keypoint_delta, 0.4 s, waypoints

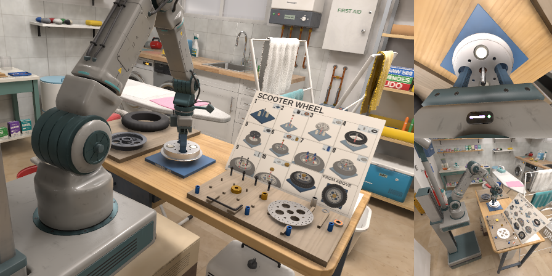R -45 421 1011, 2 100 0, 16 0 -99, 57. Base. Camera 482, 4 35 94, 99 -10 0

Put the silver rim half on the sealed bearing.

R500502500501500490498501510 B500500500
